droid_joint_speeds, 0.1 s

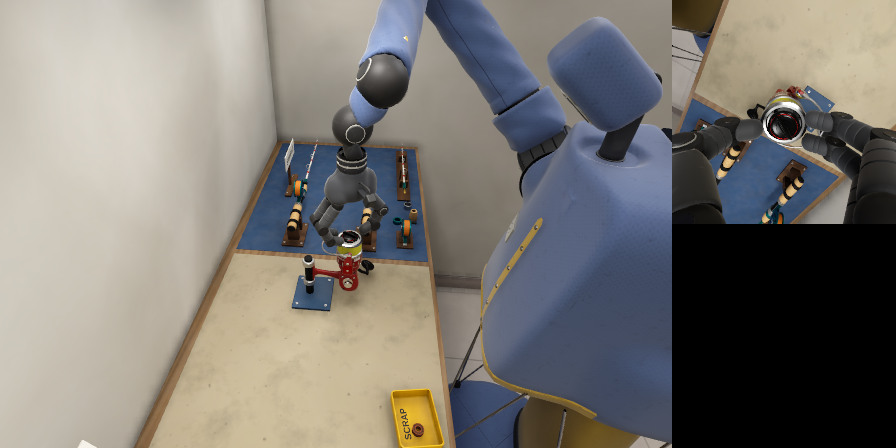R joints 136 19 -107 130 -60 33 163, 494 30 198, 0 0 -100, 77 64 0, 45, tips 0 -35 159, 15 32 161, -15 32 161. Torso joints 512. Camera 327 718 781, 22 -76 -61, -96 -28 0

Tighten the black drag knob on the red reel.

[0.06, 0.02, 0.03, -0.04, -0.04, 0.10, -0.04, 0.69, 0.000, 0.000, 0.000, 0.000, 0.000, 0.000, 0.000, -0.010, -0.009, 0.001]
